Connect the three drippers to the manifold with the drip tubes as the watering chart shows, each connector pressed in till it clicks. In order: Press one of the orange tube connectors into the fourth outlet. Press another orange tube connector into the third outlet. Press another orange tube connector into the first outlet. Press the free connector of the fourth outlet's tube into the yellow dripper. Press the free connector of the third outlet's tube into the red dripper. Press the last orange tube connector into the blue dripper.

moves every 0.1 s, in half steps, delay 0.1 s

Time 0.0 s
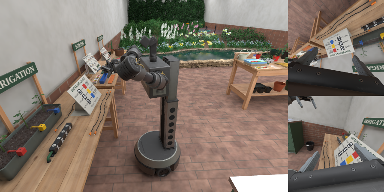C529 R382640629487509401410457508110e459631714 L436609523444573539429481432110e475565436

hold
L499500499501498499500
L492498490507492495500
L482498478518478489500
L471496460530462482500e522524466
L457498440543446474500e535534456
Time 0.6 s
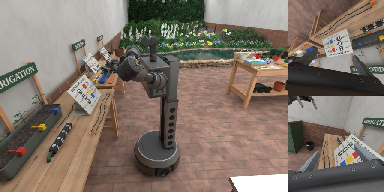C529 R382640629487509401410457508110e459631714 L434609522444573539433488427110e476567435

L445500418555432466500e545546444
L435508393563420460500e554558438
L430518363573406455500e568564434
L433532336580396454500e578574435
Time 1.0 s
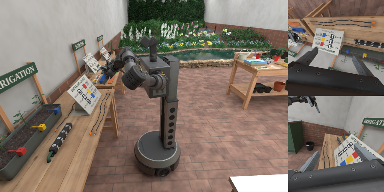C529 R382640629487509401410457508110e459631714 L424609506443572539474529408110e484576424

L441550306586386453500e592580437
L459572280588380453500e602584444
L484594259590374455500e612582453
L513614247587372458500e619578464
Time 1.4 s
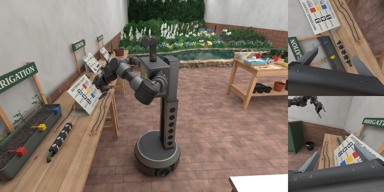C529 R381640629487509401410457508110e459631714 L412619469438570535552570451110e502591412

L548632244584372460500e621574477
L583644254579374464500e620570487
L612646275569380468500
L633644300561388472500
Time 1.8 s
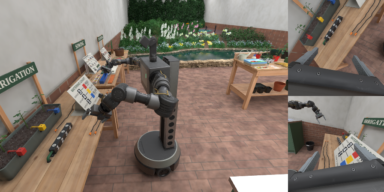C529 R381640629487509401410457508110e459631714 L419644419434572520570550550110e525606407

L643630333551400476500
L642614364542412481500
Re500498500 L627592399532428486500e570528515
L600568431522448490500
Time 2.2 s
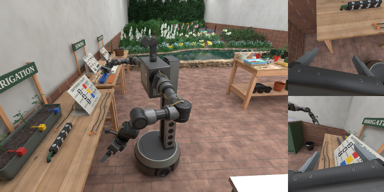C529 R382640629487509401410457508110e459631714 L447670384439579503520512597110e545615408

L563542460514468494500
L530520482506484497500
L508504494
L500500500
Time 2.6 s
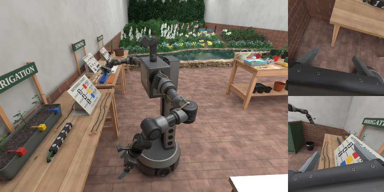C529 R382640629487509401410457508110e459631714 L461680374442582497494500600110e552618410

hold
hold
B500500499
B500500493
B500500483
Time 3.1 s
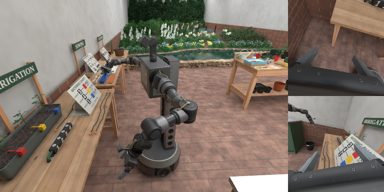C529 R382640629487509401410457508110e459631714 L461680374442582497494500600110e552618410

B500500472
R500500503 L497498503 B500500462
R502500504 B499500453
B499500445
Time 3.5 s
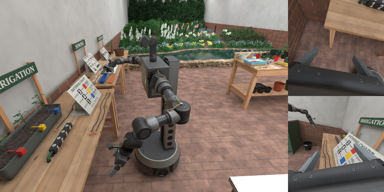C529 R387640640479509403411457515110e470631718 L447680379442582501502500600110e540618409

L499500501 B499500437
B500500432
B499500426
R500500503 B499500422
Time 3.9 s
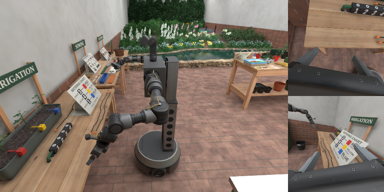C529 R403640665462509408415457531110e499630727 L414680397443582512520500598110e511618409

L500498500 B499500420
L501498501 B500500421
B499500420
B499500422
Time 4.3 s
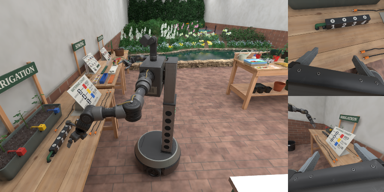C529 R433640695439509421426457552110e547630728 L373680434449582526545500589110e465618421

B499500425
B500500430
B500500437
R499500499 B499500444
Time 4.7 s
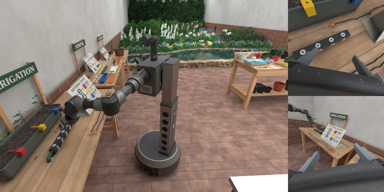C529 R460640711425509435438457566110e574630723 L350680467455582536562500579110e442618434

R497500497 L500500497 B499500453
B500500461
B500500471
L500500497 B500500481
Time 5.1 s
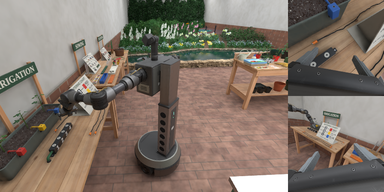C529 R482640719416509447448457574110e596630714 L337680494460582542573500569110e423618448

R499500499
R497500497 L501500496
hold
hold
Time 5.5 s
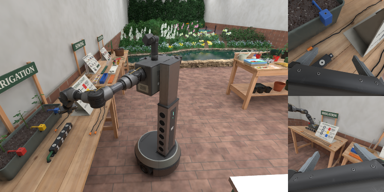C529 R487640720414509450451457576110e601631712 L334680500462582543575500566110e419618451

hold
hold
L480504492500500500460
L455512484500498500460
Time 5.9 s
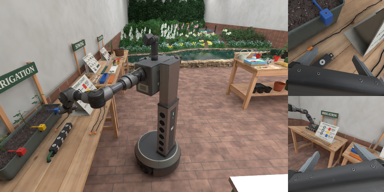C529 R486640721414509449451457576110e601631712 L335680500462582543575500566110e420618451

L425522473500498500460
L405530468500498500460
L398542467500498500460
L408552471499498501460
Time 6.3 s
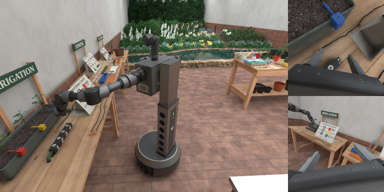C529 R486640720414509449451457576110e601631712 L321684495462582543574499567070e409615459

L438552482499500501468
L470542492
L491524498
L499508499
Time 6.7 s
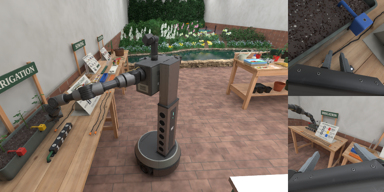C529 R486640721414509449451458576110e601631712 L308694492462582543575499567024e397618474

hold
hold
hold
hold
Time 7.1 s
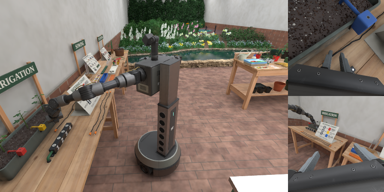C529 R486640720414509449451457576110e601631712 L308695492461582543574500567024e397618474

L494520503500496500500
L490540508500494500500
L489554509499494499500
L490554508500496500500
